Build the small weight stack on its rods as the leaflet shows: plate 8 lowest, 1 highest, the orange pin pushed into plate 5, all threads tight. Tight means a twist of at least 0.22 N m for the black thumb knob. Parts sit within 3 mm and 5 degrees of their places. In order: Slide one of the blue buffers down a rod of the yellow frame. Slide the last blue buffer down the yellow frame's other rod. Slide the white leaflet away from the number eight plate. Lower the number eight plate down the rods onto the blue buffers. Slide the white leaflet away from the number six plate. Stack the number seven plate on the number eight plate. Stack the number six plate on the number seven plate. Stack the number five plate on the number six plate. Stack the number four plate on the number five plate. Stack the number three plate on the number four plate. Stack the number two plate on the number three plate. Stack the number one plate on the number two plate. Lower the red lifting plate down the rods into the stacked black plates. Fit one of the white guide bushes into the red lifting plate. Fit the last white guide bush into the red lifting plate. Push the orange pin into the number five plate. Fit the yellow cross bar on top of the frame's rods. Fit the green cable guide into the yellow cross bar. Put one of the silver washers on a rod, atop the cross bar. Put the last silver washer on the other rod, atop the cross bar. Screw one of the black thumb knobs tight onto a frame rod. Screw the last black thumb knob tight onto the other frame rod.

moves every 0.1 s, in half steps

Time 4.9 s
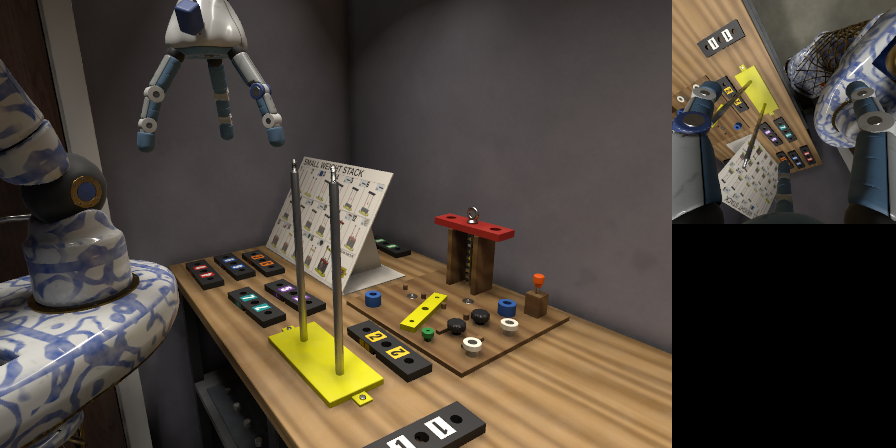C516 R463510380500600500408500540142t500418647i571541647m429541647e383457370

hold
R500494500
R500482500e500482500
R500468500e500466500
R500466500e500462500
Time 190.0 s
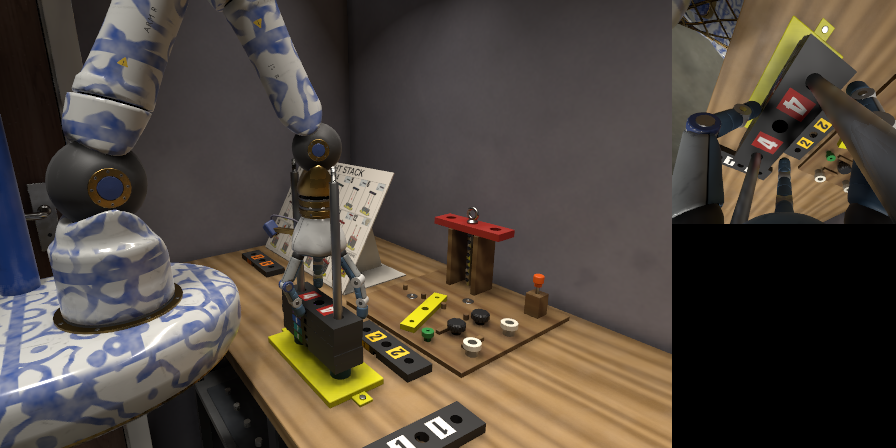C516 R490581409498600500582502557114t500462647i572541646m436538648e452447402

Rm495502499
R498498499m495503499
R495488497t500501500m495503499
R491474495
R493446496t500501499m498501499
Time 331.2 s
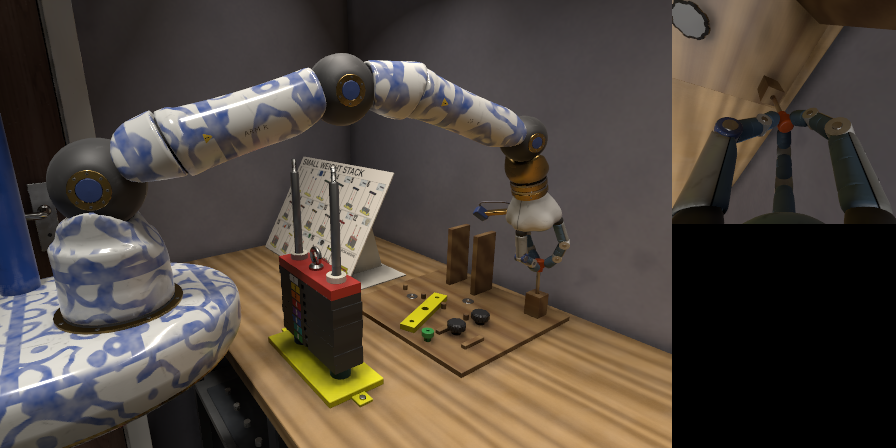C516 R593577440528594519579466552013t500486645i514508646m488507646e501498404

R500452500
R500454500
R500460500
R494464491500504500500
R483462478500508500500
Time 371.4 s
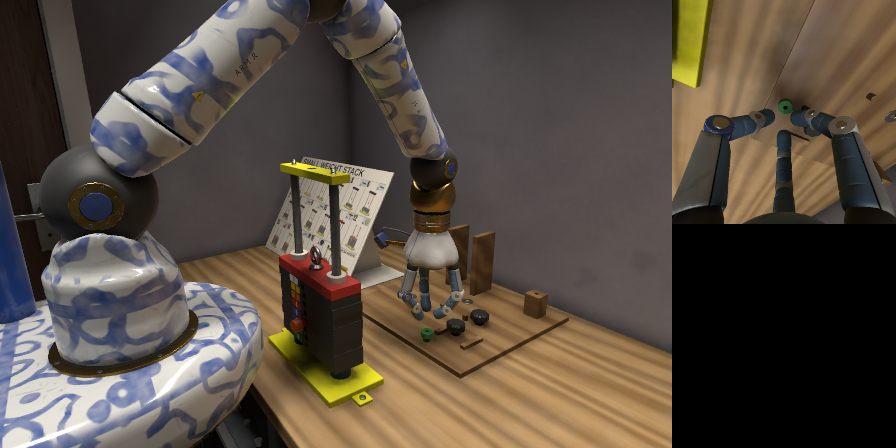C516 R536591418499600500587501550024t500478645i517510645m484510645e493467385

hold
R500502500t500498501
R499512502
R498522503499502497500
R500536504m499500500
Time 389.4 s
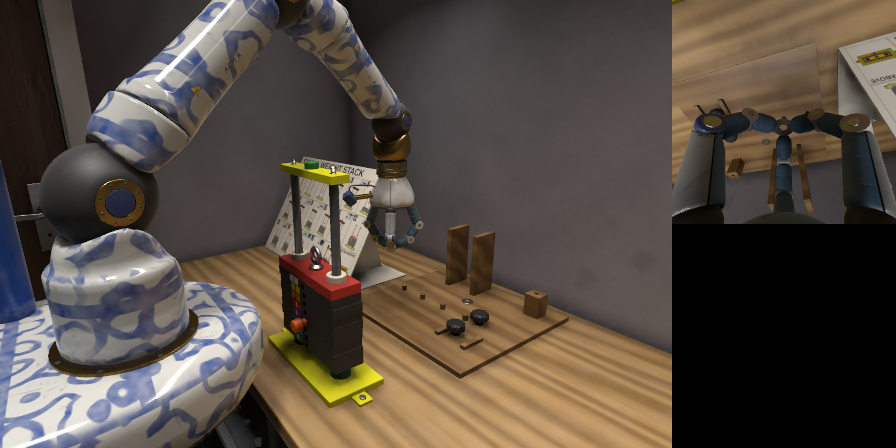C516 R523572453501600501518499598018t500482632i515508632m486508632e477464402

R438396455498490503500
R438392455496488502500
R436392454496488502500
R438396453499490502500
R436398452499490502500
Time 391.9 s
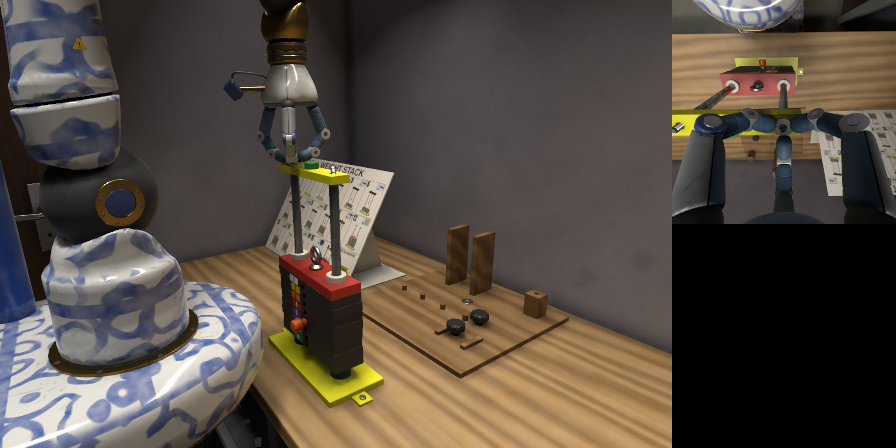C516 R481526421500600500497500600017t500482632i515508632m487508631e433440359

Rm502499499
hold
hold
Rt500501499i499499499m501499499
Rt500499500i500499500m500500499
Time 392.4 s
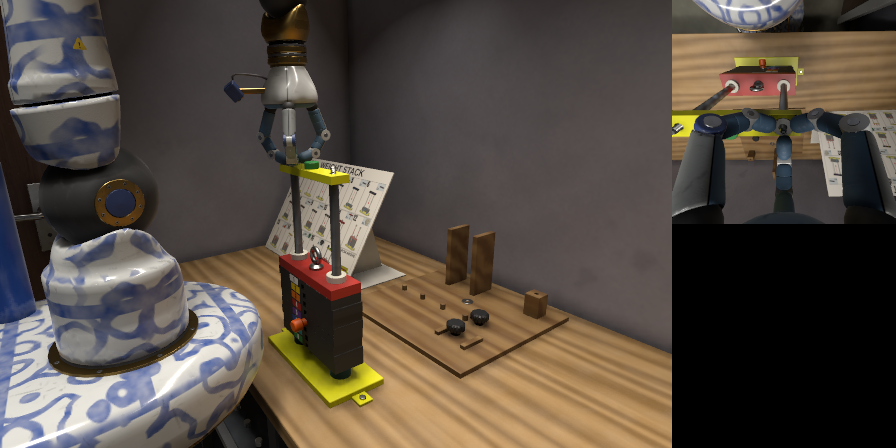C516 R481526421501600500497500600018t500482632i515508632m486508631e433440359

Ri501501500m499500500
Rt500498500i502501500m498501500
Rt500497500i503502500m497502500
Rt500494500i506504500m493504501
hold
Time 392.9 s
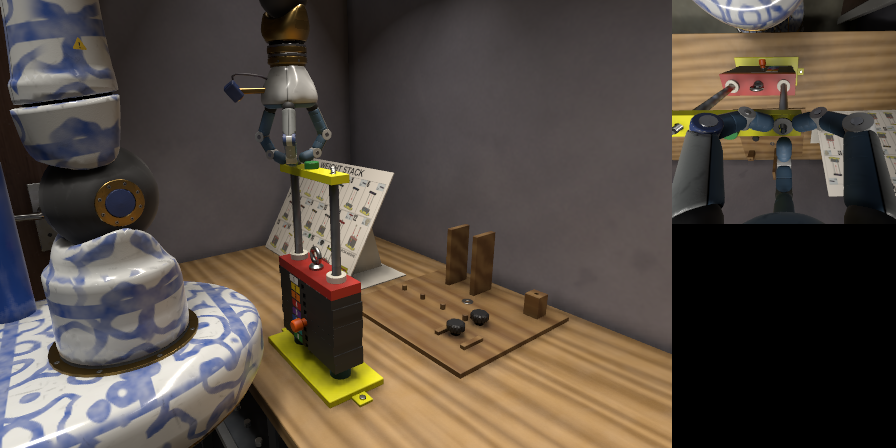C516 R481526421501600500497500600023t500479632i517509632m484509631e433440359

hold
Rt500499501i502502501
hold
hold
hold
R500486500t500495500i504503500m495503501
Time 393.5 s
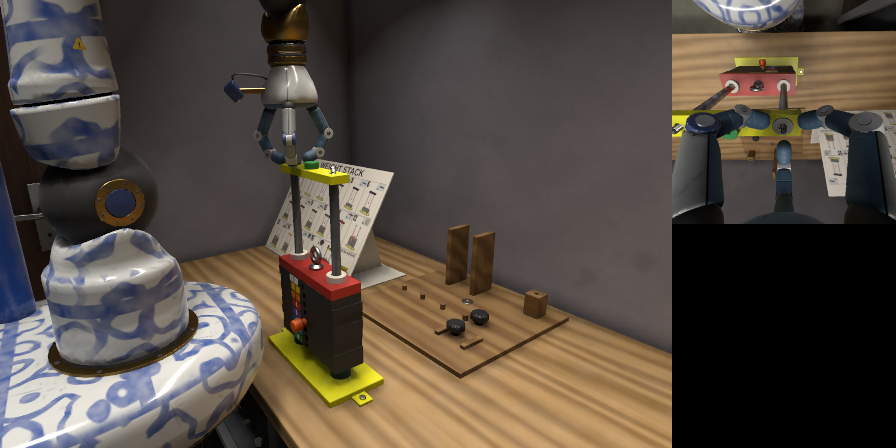C516 R481526421500600500497500600034t500474633i522513633m479512632e433440359

R506468501t500491502i508504502m492505503
R526448511i507504502
R549438520499504502500
R569448528499506502500
R581470533499506502500
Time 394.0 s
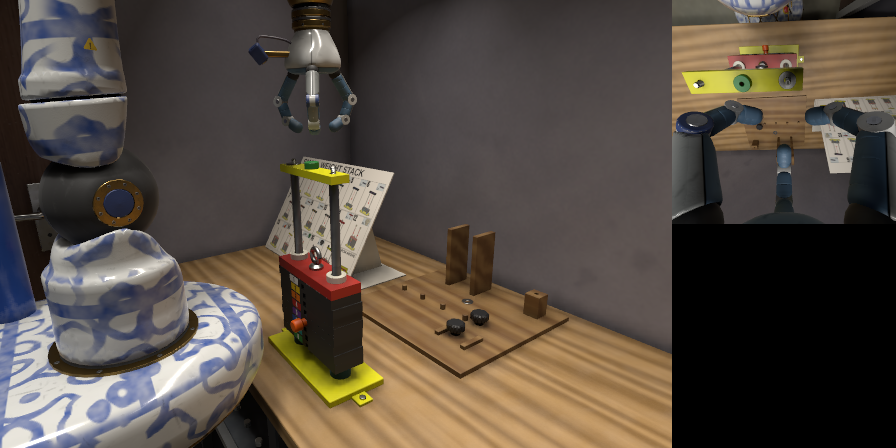C516 R492513425499600499499501600052t500466635i529517635m471517635e438440364

R589512538500508500500
R594552541500510500500t500501500
R588580537500508500500
R580594534502508501500
R573602530502508501500
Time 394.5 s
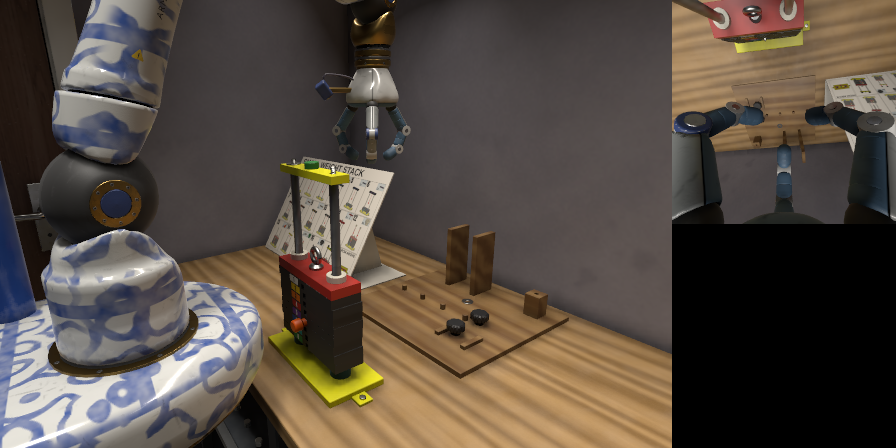C516 R515530435497600499507502600051t500467635i529517635m471517635e458445380

R569606528501508498500t500499500
R568608530501508498500
R567606529501508498500
R568606527501508498500e565564556
R567606529501508498500
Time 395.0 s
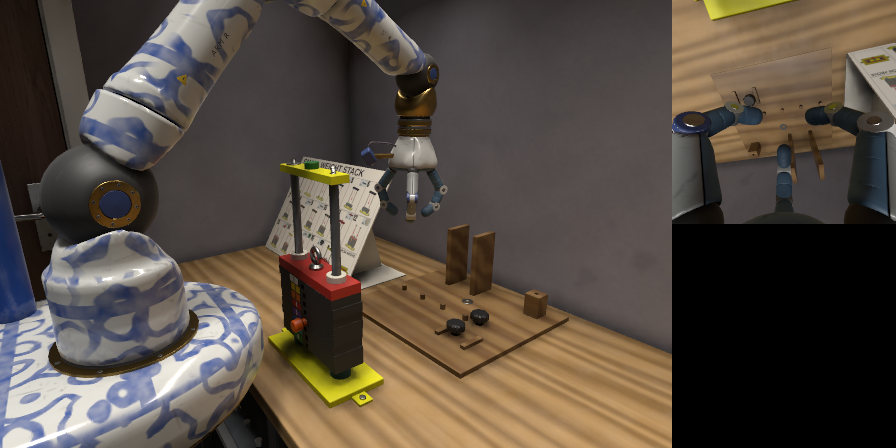C516 R533558443496600498514503599052t500466635i529517635m471517635e477459395

R567606532501508498500
R568606530503508499500
R568606527503508499500
R562600526501506498500
R554586523501506498500
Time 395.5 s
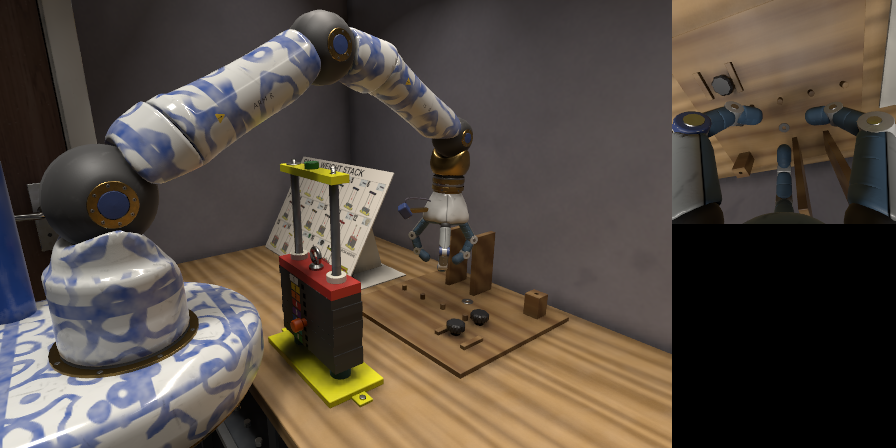C516 R550585450495600498521503598052t500466635i529517635m471517635e494484406

R542570519501506498500
R529548513
R517530510
R507514504
R502504501
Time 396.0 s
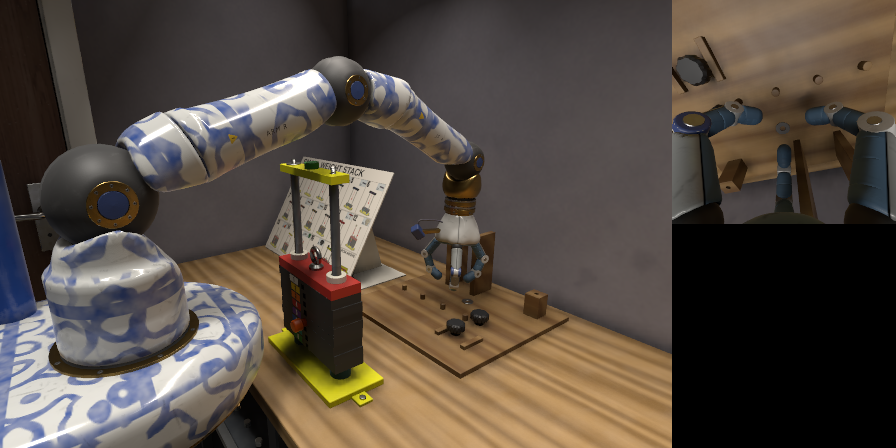C516 R556594453495600498523503597052t500466635i529517635m471517635e500499409

hold
hold
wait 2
R500514500
R501528498499502502500
R503542499
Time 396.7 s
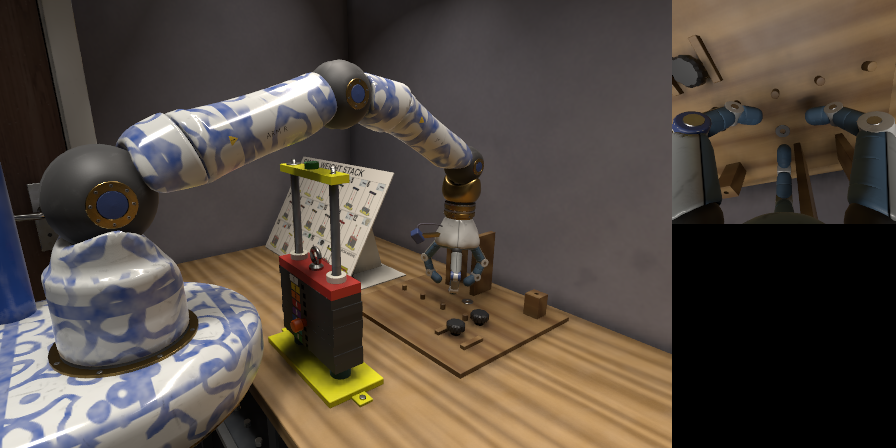C516 R556597453495600498523503597052t500466635i529517635m471517635e500501409

R503548499
R501540498
R501524498
R498512499
hold
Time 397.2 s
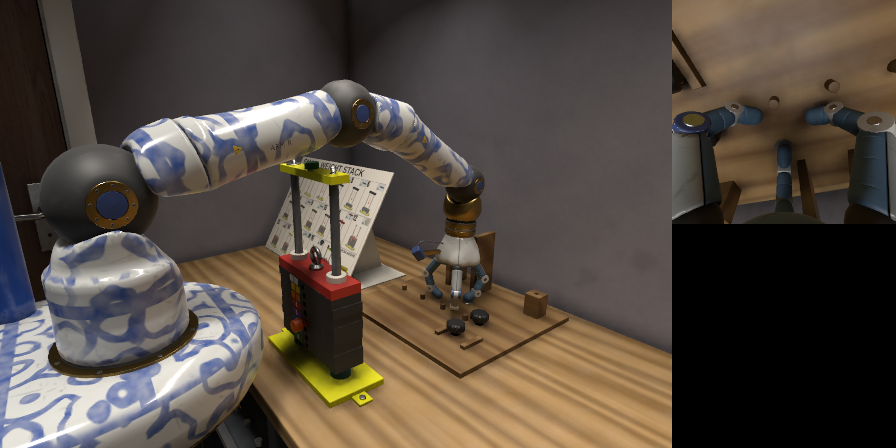C516 R557605453495600498524503597052t500466635i529517635m471517634e502506410

Rm499500501
hold
hold
R498502496m498501502
R495502492
R490502485
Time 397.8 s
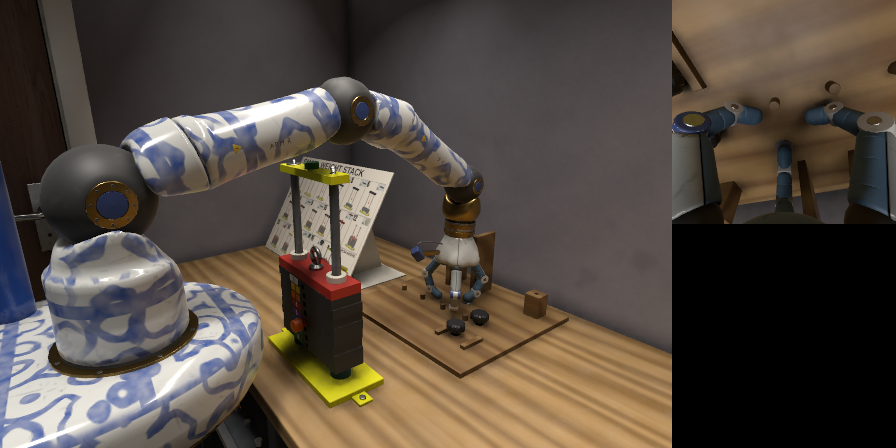C516 R556605452495600498524503597052t500466635i529517635m471517634e502505410

R488504481m498500502
R488504481m497500502
R490504485
hold
R498502496
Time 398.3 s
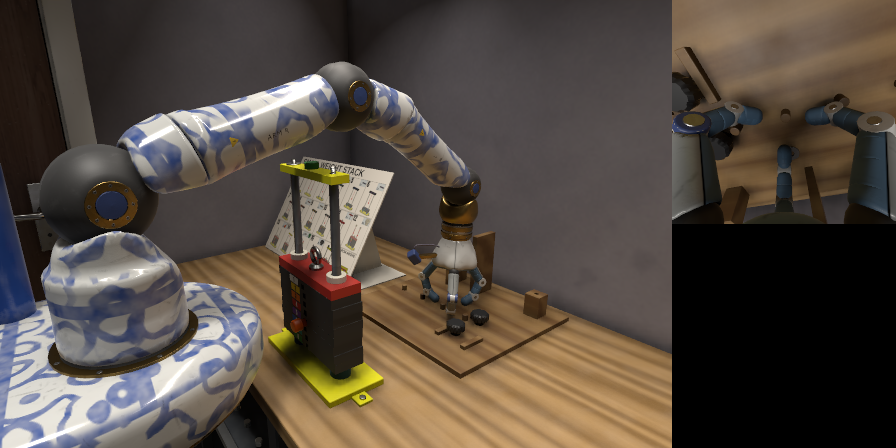C516 R554605449495600499524502597052t500466635i529517635m471517635e501501408

hold
hold
R503492499t500502498i498499498m501499499
R507482500500500500500t500506498i496497498m504497498
R523476505502500497500t500505498i496497498
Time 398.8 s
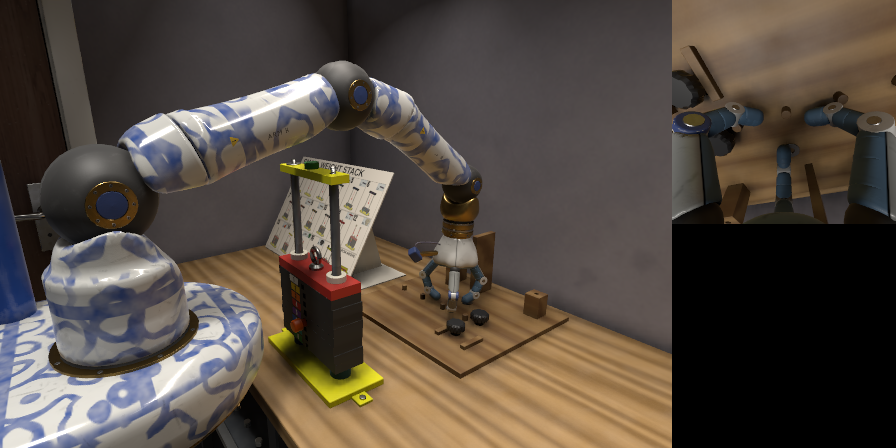C516 R555604449495600498524503597048t500468633i528516633m471516634e501500408

R536476510503500495500i496498499m504498498
R536480510501500494500i495498500m504498500
R525486508501500494500m504498500
Rt500497501i499500500m501500500
R504498500t500504499i494496497m507496497
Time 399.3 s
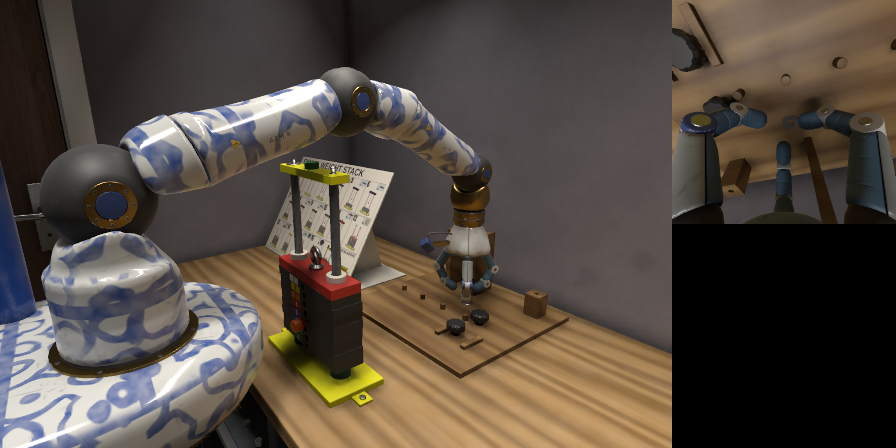C516 R562599451500600500524500597038t500471633i522513633m477513633e502502408

Rt500503500i500499500m501499500
Rt500503499i498498499m503499499
Rt500503499i497498499m503498499
R498502503t500500501i500500501m500500501
R497504505500498500500t500494505i507505505m493504505
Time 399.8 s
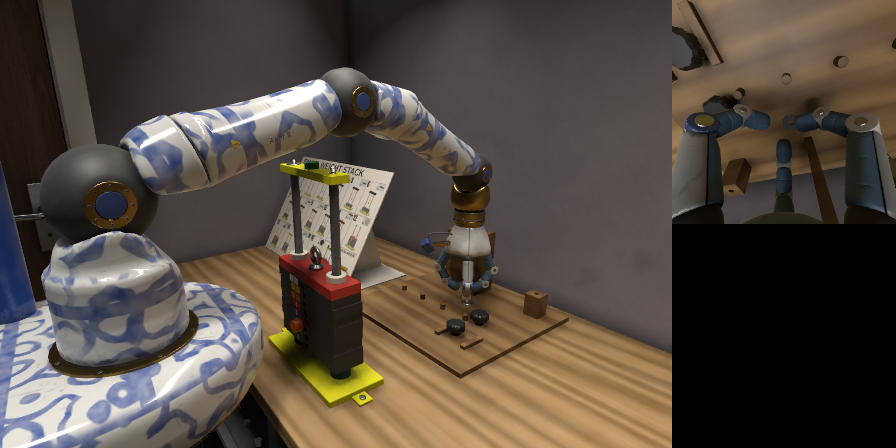C516 R562599451500600500524500597029t500475632i519510631m481511632e502503408

R496508507t500489506i513508507m487507507
R495510509500496500500i511507505m489507505
R496510507m493504502
R497508505500496500500
R498504503t500499500
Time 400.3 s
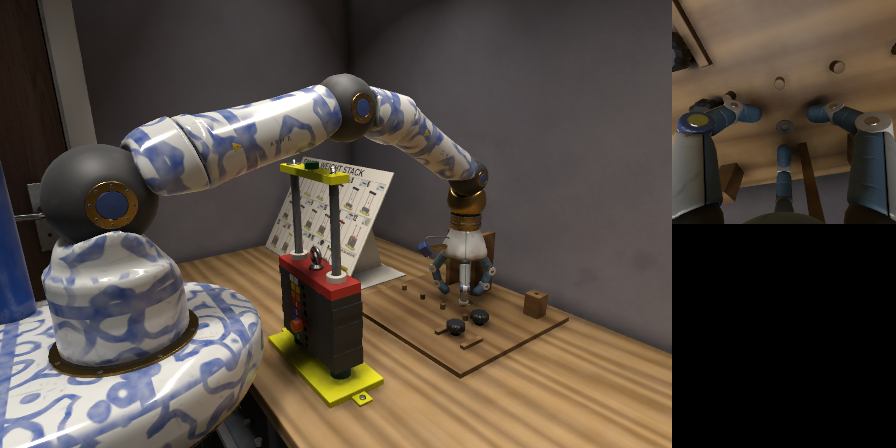C516 R561602453499600500521500598056t500464638i531518638m468518638e502505409

hold
hold
hold
R498508499
R498516499
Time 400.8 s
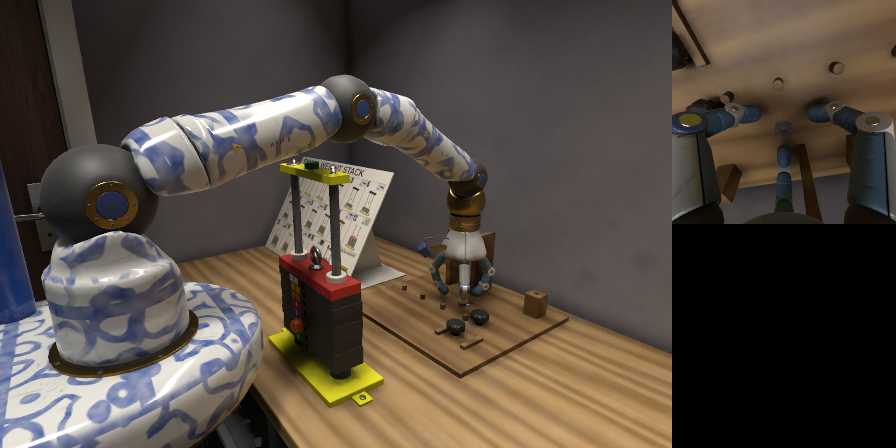C516 R561603453500600500520500598057t500463638i531519638m468518638e502505409

R500518500499500497500
R501516498
R499510497
Rt500500501i501500501
R500508500t500499501
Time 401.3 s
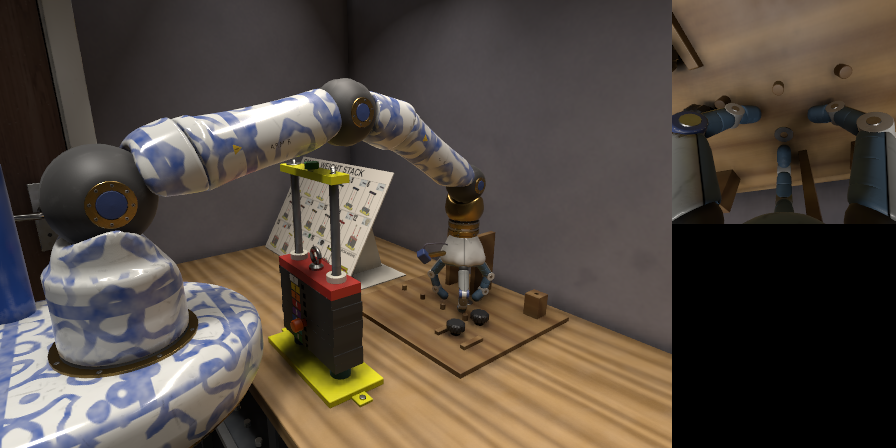C516 R561605453501600500520500598057t500464638i531519638m468519638e502506409

hold
Rt500499502
Rt500501499i498498497m503498497
R500510500t500508495i493495495m508496495
R500514500t500508497i499499500m501499500
Rt500507498i492495497m508495497
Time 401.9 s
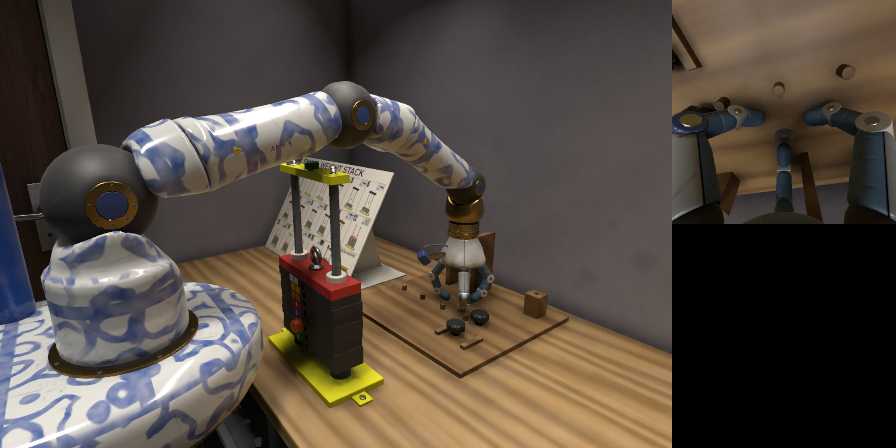C516 R561606453501600499520500598046t500470634i527515634m473515634e502507410

R500508500t500502500i494497499
R500510500i494497498m506497498
R500508500t500504496i494497495m506497495
R500508500t500506496i493496495m506497495
Rt500510497i491495496m509495495
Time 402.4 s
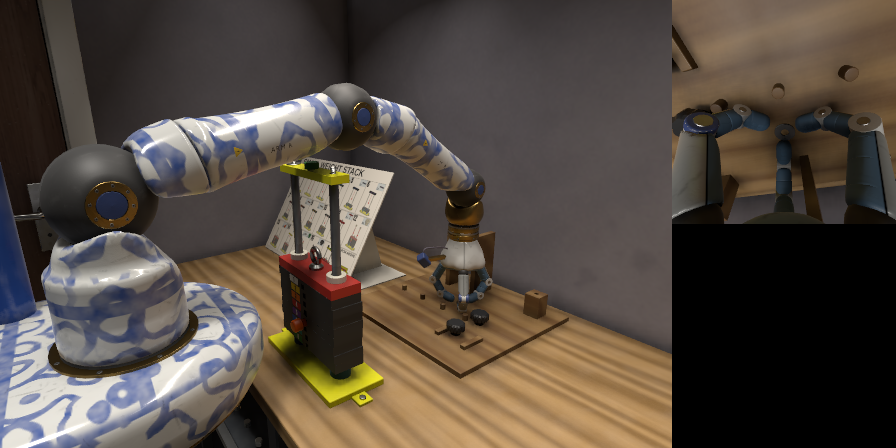C516 R561607453501600500520500598028t500476630i518510629m482510629e502508410

R500502500
Rt500496504i506504504m494503504
Rt500493505i508505505m492504505
Rt500492505i508505505
Rt500493504i507504504m495503503
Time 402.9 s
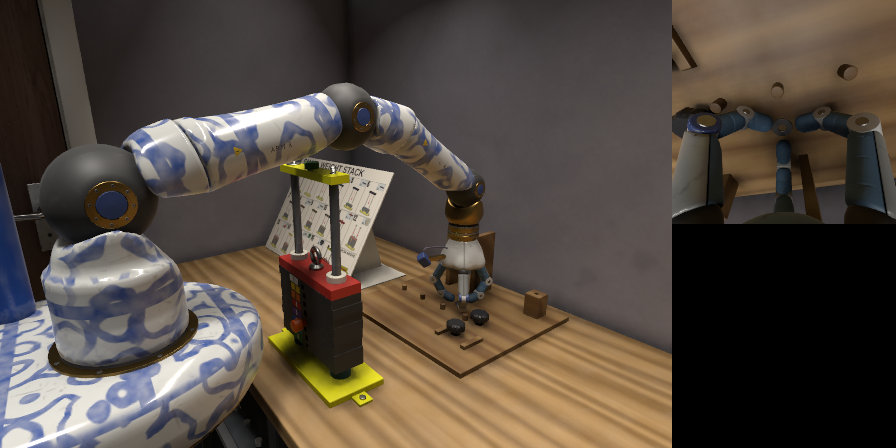C516 R561607453501600500520500598030t500477632i519512631m480511632e502508410

Rt500494503
R500500500t500494503i505503503
Ri505502503
hold
R500504500m501500500
Rt500499501m501500499
Ri502501501
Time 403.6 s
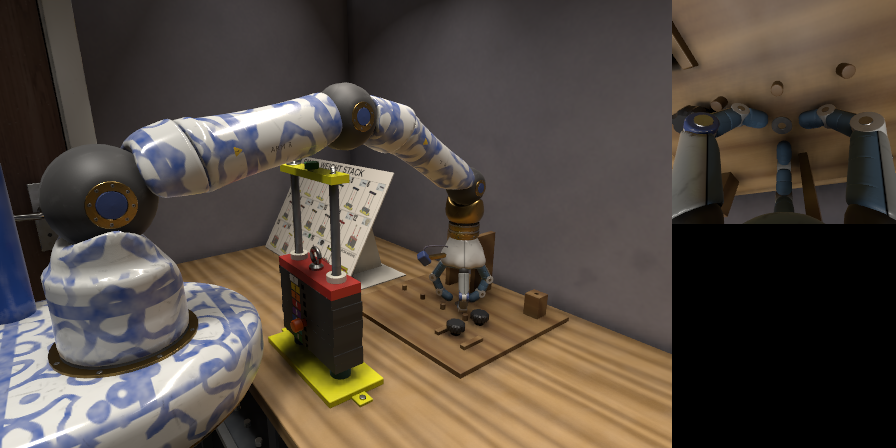C516 R561606453501600500520500598037t500472634i523513633m478513633e502508410

R498504496t500500501m501499499
R499506495
R499510495t500500501i501500501
R499514497
R499514497
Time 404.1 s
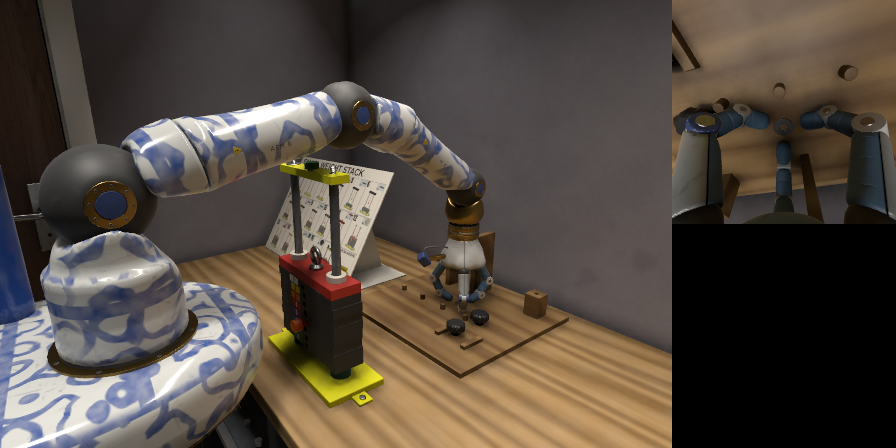C516 R561607453501600500520500598036t500474633i523514632m478512632e502507410

Rt500500501i501498502
Ri500498502
hold
Ri500498502
Ri500498502
Rt500500501
Ri501498502
hold
Rm500500501
Ri501498503
hold
Rm500501501
hold
Ri502499503
Rt500500502
R500514500499500502500i502500503
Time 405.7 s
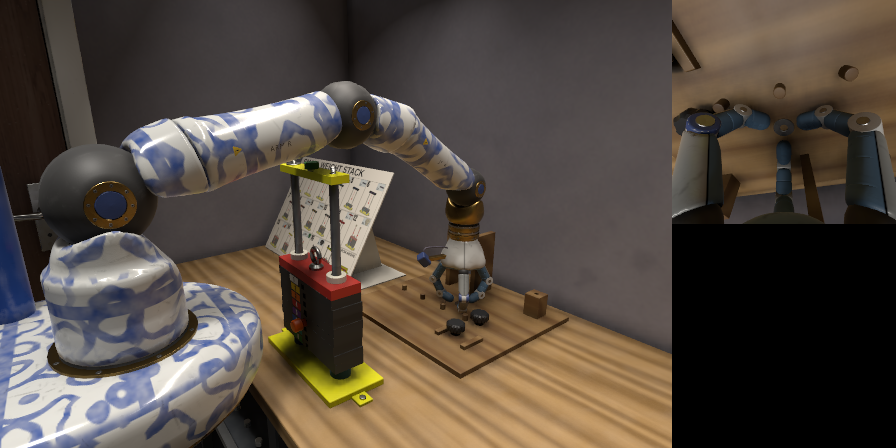C516 R561607452501600500520500598033t500475633i521512632m479512633e502507409

Ri503500503
R499514497500500500500
Rm499501501
Rt500500501
R500514500i503500503
hold
hold
Ri504501503
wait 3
Ri504502503
hold
hold
Ri505502503
Rm498500501
hold
Rt500499501
hold
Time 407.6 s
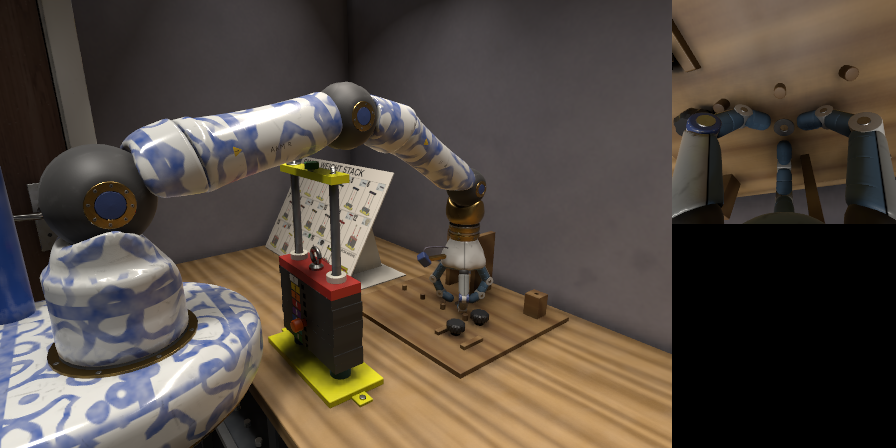C516 R561607452500600500521500598033t500475633i521512632m478512632e502507409

hold
Ri505503503
hold
hold
Rt500499502i506503504
hold
Rm497500502
hold
Ri506504504
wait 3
Ri506504505
hold
Rt500498502
Ri507504505
hold
hold
R500512500m497501502
R500508500i507505505
R500504500
R498500499
R498494499
R500488500m499500500
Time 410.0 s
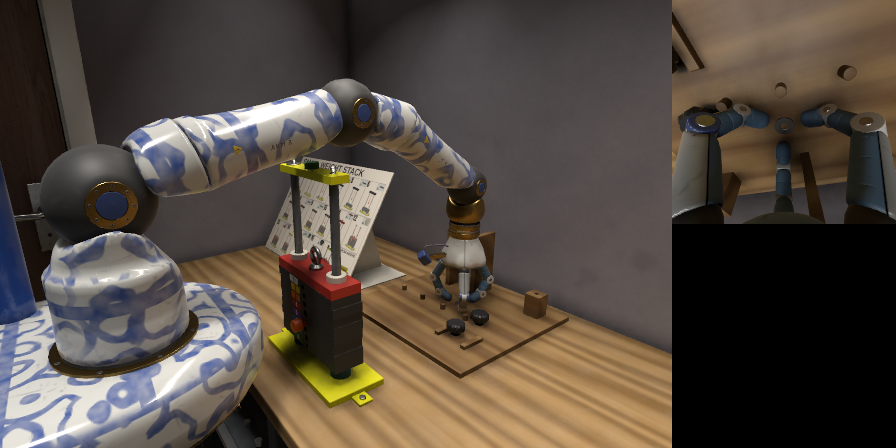C516 R561605452500600500520500598040t500474634i526515636m476513634e502506409

R500484500t500501499m502500499
R500480500i497498497
R500478500i495496496m502499499
R498472499t500501499i495496496
R491460492i497498498
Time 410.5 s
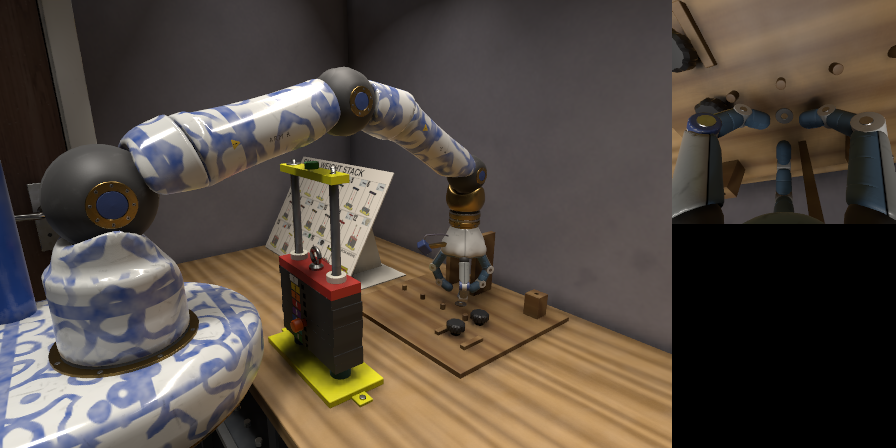C516 R560599452500600500520500598035t500475633i523513633m478512633e501502409

R477438479500498500500
R462420465500494500500
R449408453499492502500
R440404445499494502500
R437404443499494502500
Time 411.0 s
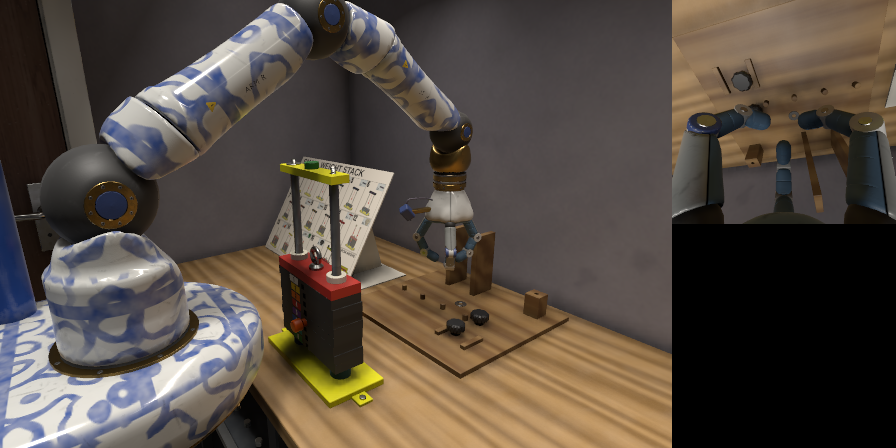C516 R548577441501600501515499599034t500475633i522513633m478512633e492476401

R434404443499492502500
R435402444498492503500
R437402443498492503500
R437404443498492503500
R435404442498492503500
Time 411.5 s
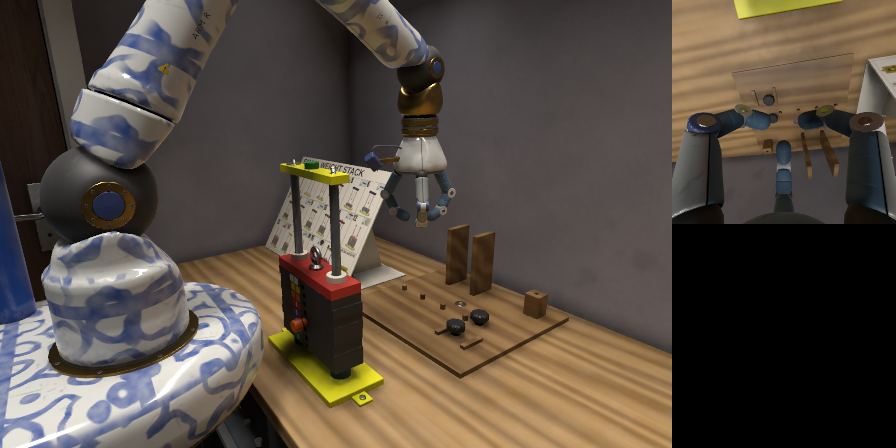C516 R531551426501600501508499600034t500475633i522513633m478512633e474453385

R435404442499492502500
R433408441499492502500
R430412439498492503500
R426416436498492503500
R426422434498492503500
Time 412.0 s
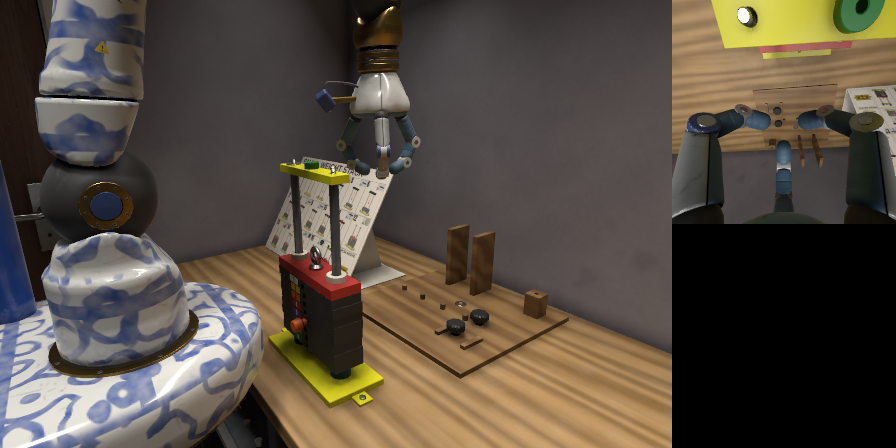C516 R513528409501600501501499600034t500475633i522513633m478512633e449441369

R429430436498494503500
R440446445498494503500
R453462458
R467476470499496502500
R480486483
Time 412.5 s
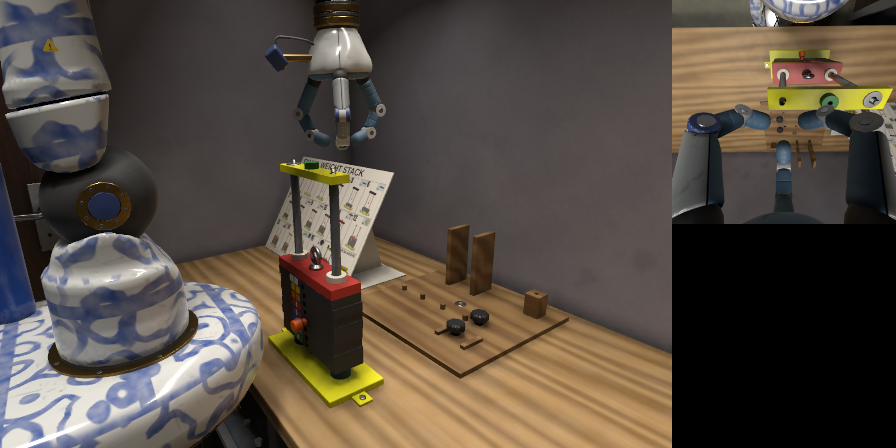C516 R500517397501600501496500600034t500475633i522513633m478512633e431440357

hold
R498498499
hold
hold
hold
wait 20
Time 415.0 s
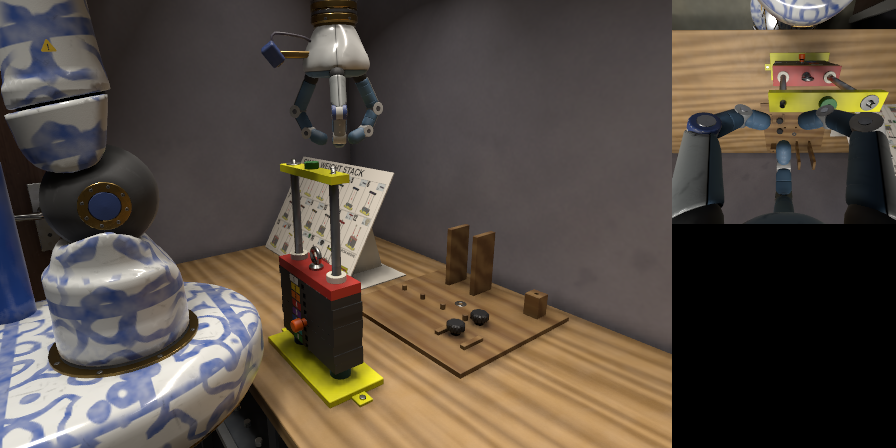C516 R499516397500600500496500600034t500475633i522513633m478512633e430440357

R509506508t500498500i502501500m498501500
R522516518500502500500t500497500
R540532534500504500500
R557548549500506500500
R565562558500506500500
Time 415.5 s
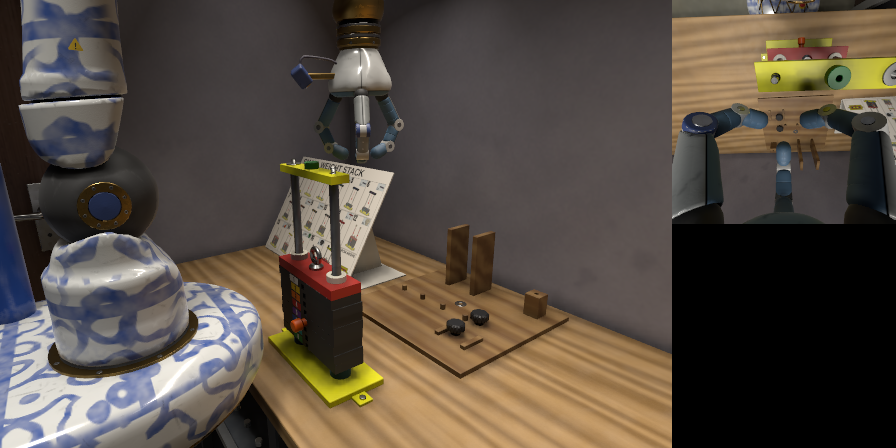C516 R509524405500600499499500600039t500472633i524514633m476513633e440440363

R571572564501508498500
R569580563501508498500
R569584560501508498500
R568586558502508497500
R565588556502506497500
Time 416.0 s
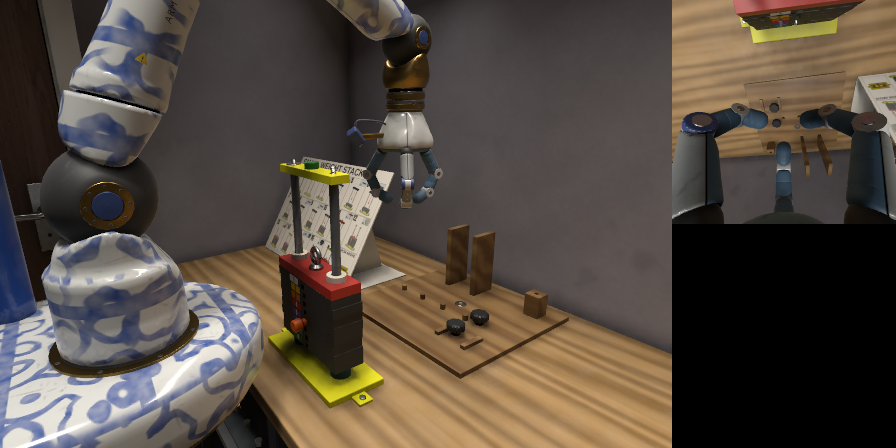C516 R527546422499600499507501600039t500472633i524514633m476513633e465447379

R563592555502506497500
R563594555502508497500
R563594555502508497500
R563594555502508497500
R563594555502506497500
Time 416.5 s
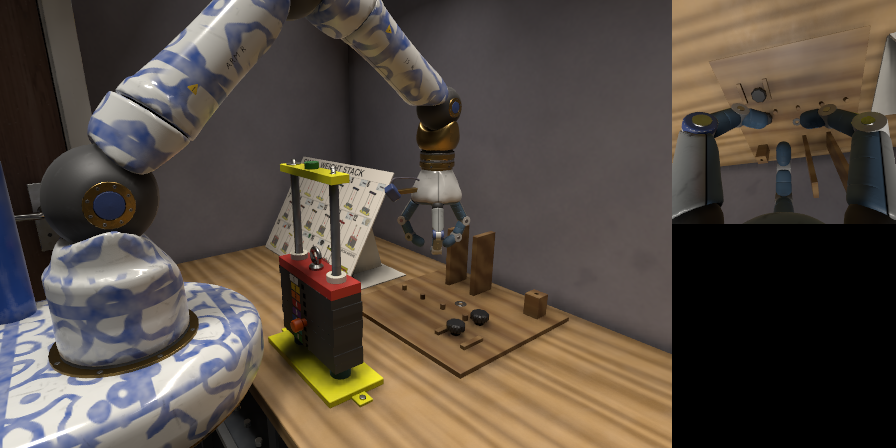C516 R543571437500600500513500599039t500472633i524514633m476513633e485465394

R561592554502506497500
R559590552502508497500
R556586550502508497500
R547574542
R538558535504504498500
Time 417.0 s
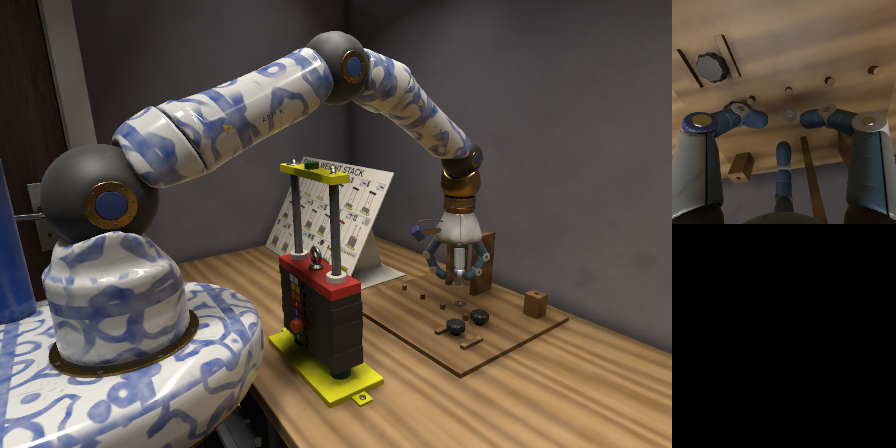C516 R557593449500600500519500598039t500472633i524514633m476513633e499491405

R526538523
R518524513501502498500
R508510507
hold
R500498500501500498500
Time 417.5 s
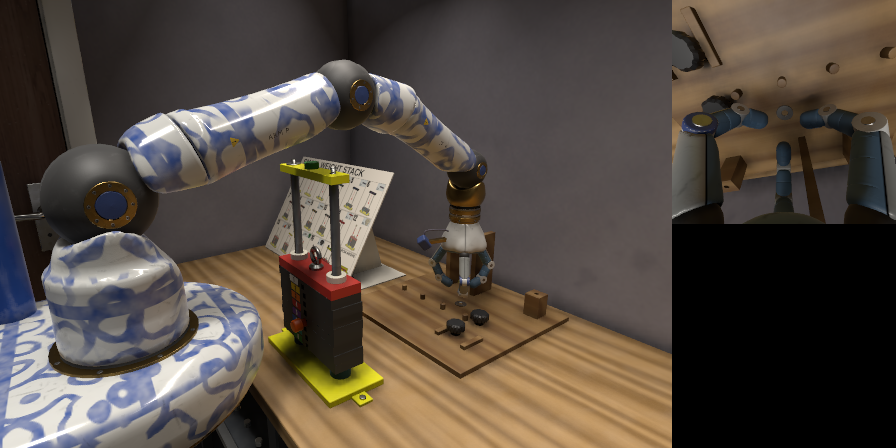C516 R560598452500600501520499598039t500472633i524514633m476513633e501500407

hold
R500500500
R502510501
R502522501501500498500
R501534503
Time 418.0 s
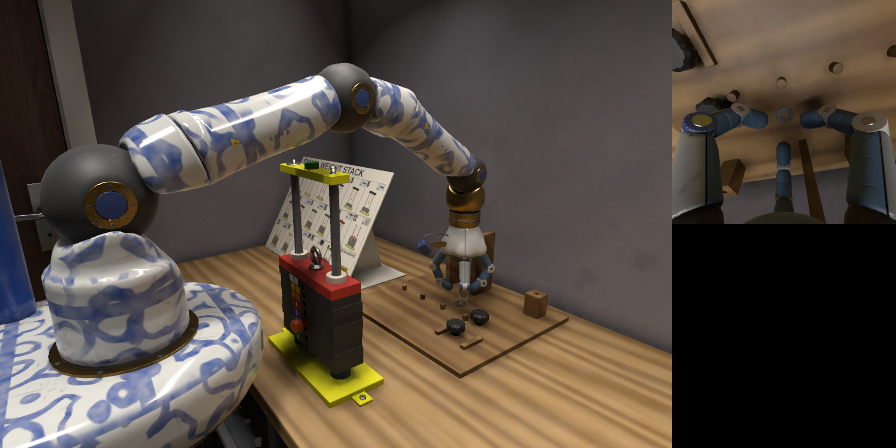C516 R561600452501600501520499598039t500472633i524514633m476513633e502501408

R501542503
R502534501
R500524500
R500510500
Rm500501500
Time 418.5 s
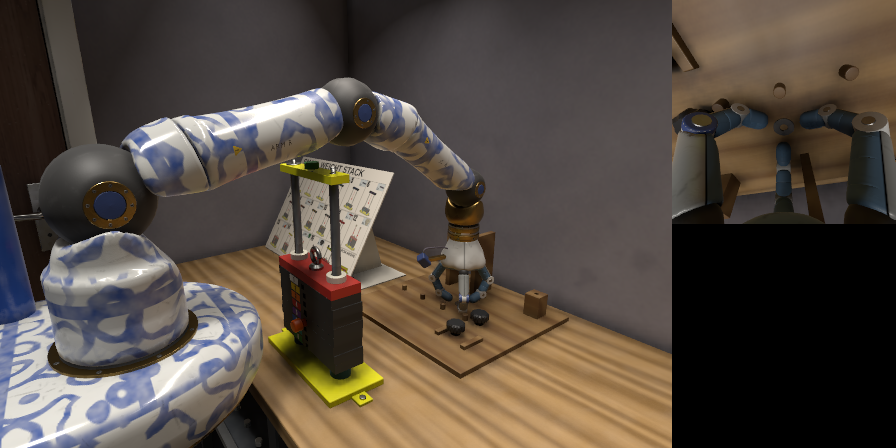C516 R561607453502600501521498598039t500472632i524513632m476513633e503506408

hold
R500506500
Rt500503501i498499501m503499500
Rt500505501i496498501m504498500
Rm504498500
Rt500503500i496498500m504498500
Rt500502500i496498500m504498500
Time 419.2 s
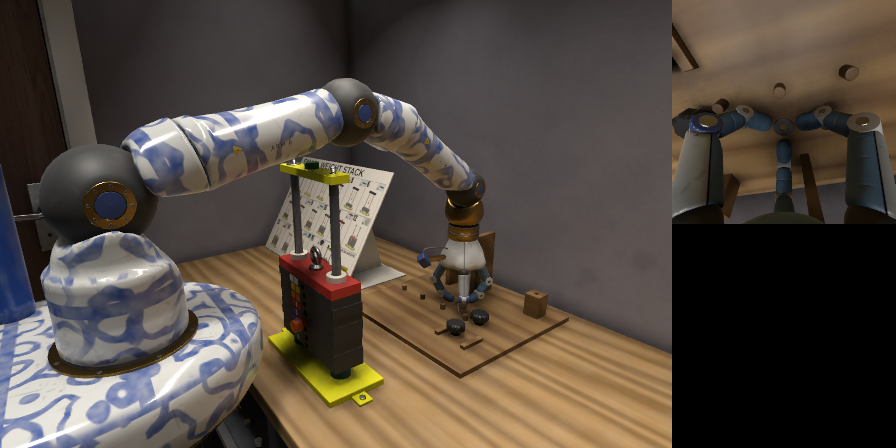C516 R561607453501600501521498598029t500477632i520511632m481511632e503506408

Rt500502501i496498501m504498501
Rt500503501m504498500
Rt500503501i496498501m504498500
Rt500503500i496498500m504497500
Rt500503500i496498500m504497500
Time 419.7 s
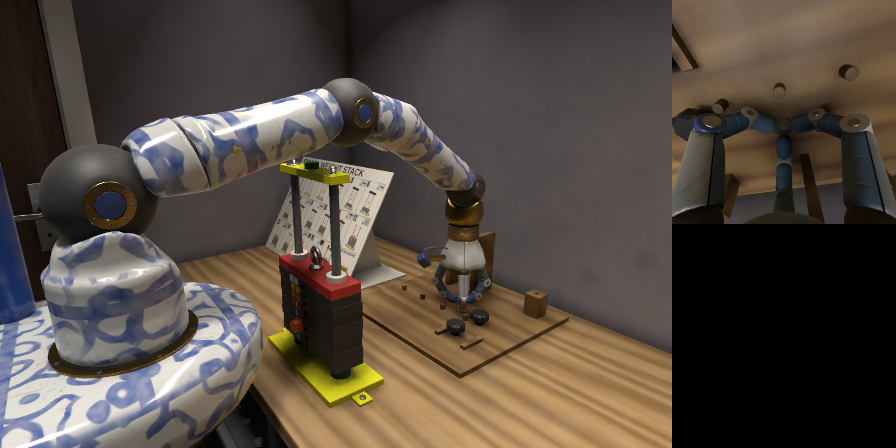C516 R561607453502600501521498598018t500481632i515508632m486508633e503506408

Rt500501501i501500501m500500501
Rt500501499i498499498m502499498
Rt500502498i496498497m505497496
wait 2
R500500500m504498498
R500496500
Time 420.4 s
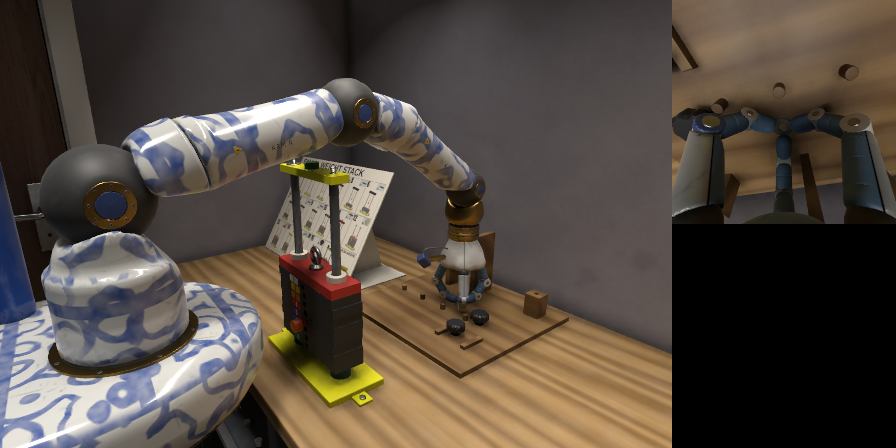C516 R561607453501600501521498598018t500481632i515508632m486508632e503506408

R500492500
R498486499
R500482500
R500480500
R500480500
